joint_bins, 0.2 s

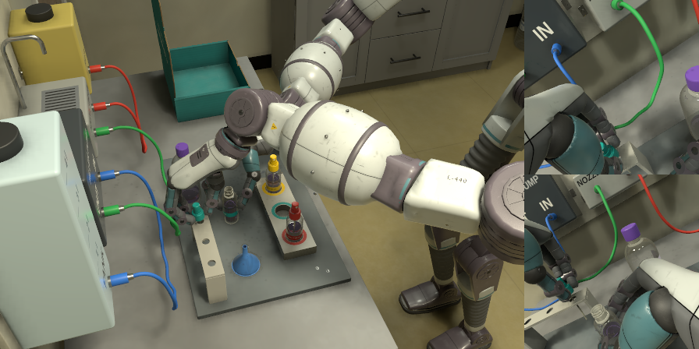R joints 46 33 -57 102 -4 -35 121, 730 32 65, 33 80 -50, 92 -39 0, 26, tips 22 35 152, 30 81 154, 6 81 154. L joints 79 35 -73 94 36 -71 59, 806 94 126, 0 1 -100, -100 2 0, 14, tips 21 -43 152, 30 -76 155, 6 -79 154. Torso joints 517. Base. Camera 890 853 901, -20 -71 -67, -96 29 -2

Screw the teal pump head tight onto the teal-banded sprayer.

114 123 142 136 107 106 140 24 128 128 128 128 128 128 128 128 128 134 129 133 133 135 119 125 0 129 131 128 128 128 128 128 128 128 128 128 128 128
